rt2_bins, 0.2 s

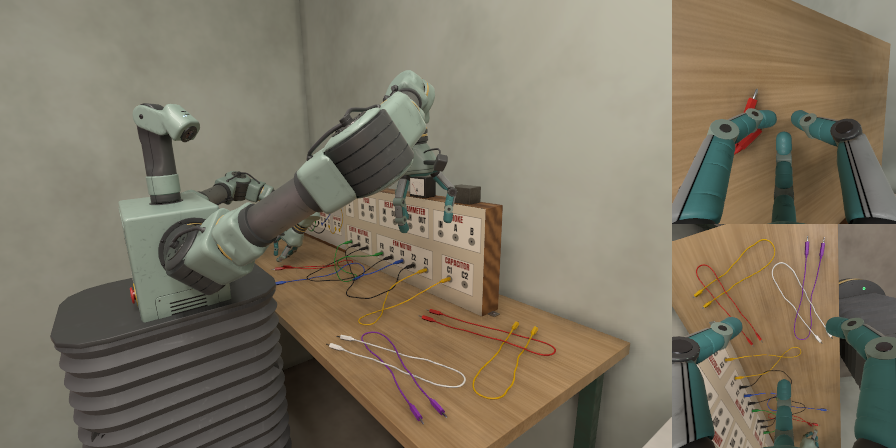R 448 -336 1151, 5 -5 -100, -74 67 -7, 95, tips 0 -56 147, 48 28 146, -48 28 146. L 448 448 869, -34 52 -78, -42 65 63, 19, tips 0 18 147, 15 -9 147, -15 -9 147. Base. Camera -70 -883 1330, 49 84 -24, 85 -52 -6

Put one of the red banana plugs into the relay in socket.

0 128 128 128 128 128 128 83 128 128 128 128 128 128 128 128 128 126 132 120 128 128 128 222 128 128 128 128 128 128 128 128 128 128 128 128
